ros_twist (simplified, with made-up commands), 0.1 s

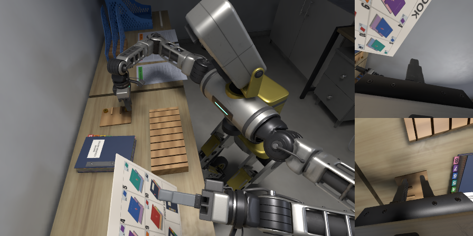R 373 -338 79, 0 0 -100, 38 93 0, 32. L 433 224 317, 78 -63 2, 25 34 90, 0. Base. Camera 470 391 728, -29 -61 -74, -88 47 -5

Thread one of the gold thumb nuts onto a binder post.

right_twist: {linear: {x: 0.026, y: -0.126, z: -0.005}, angular: {x: -0.03, y: 0.02, z: 1.39}}
right_gripper: {position: 0.032}
left_twist: {linear: {x: 0.000, y: 0.000, z: 0.000}, angular: {x: 0.00, y: 0.00, z: 0.00}}
left_gripper: {position: 0.000}
cmd_vel: {linear: {x: 0.000, y: 0.000}, angular: {z: 0.00}}
